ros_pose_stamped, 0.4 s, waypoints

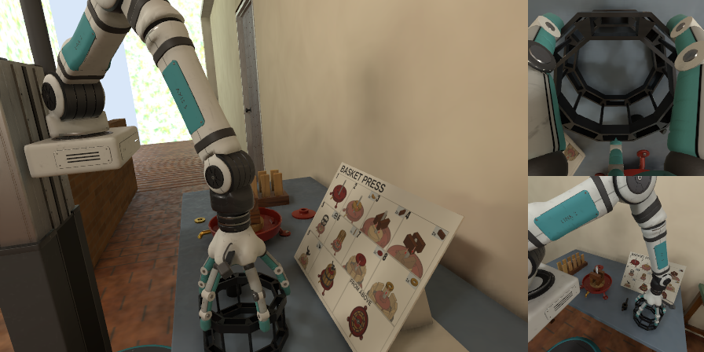R 401 -394 86, -1 0 -100, -31 95 0, 158, tips 0 -88 147, 83 -27 147, 51 70 147, -52 71 147, -84 -27 146. Base. Camera 355 -943 470, 19 95 -26, 97 -21 -7
pose: {position: {x: 0.4009, y: -0.3938, z: 0.0860}, orientation: {x: 0.157, y: -0.988, z: -0.001, w: 0.003}}
gripper: {position: 0.1581}
thumb: {thumb_x: 0.0000, thumb_y: -0.0883, thumb_z: 0.1465}
index: {index_x: 0.0827, index_y: -0.0271, index_z: 0.1470}
middle: {middle_x: 0.0508, middle_y: 0.0700, middle_z: 0.1474}
ring: {ring_x: -0.0515, ring_y: 0.0706, ring_z: 0.1472}
little: {little_x: -0.0839, little_y: -0.0275, little_z: 0.1465}
base: {forward: 0.0000, left: 0.0000, turn_left: 0.000}

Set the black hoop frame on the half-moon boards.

pose: {position: {x: 0.4044, y: -0.3734, z: 0.1726}, orientation: {x: 0.157, y: -0.988, z: -0.001, w: 0.003}}
gripper: {position: 0.1439}
thumb: {thumb_x: 0.0000, thumb_y: -0.0595, thumb_z: 0.1515}
index: {index_x: 0.0382, index_y: -0.0124, index_z: 0.1508}
middle: {middle_x: 0.0247, middle_y: 0.0320, middle_z: 0.1514}
ring: {ring_x: -0.0244, ring_y: 0.0340, ring_z: 0.1519}
little: {little_x: -0.0424, little_y: -0.0138, little_z: 0.1513}
base: {forward: 0.0001, left: -0.0001, turn_left: 0.000}
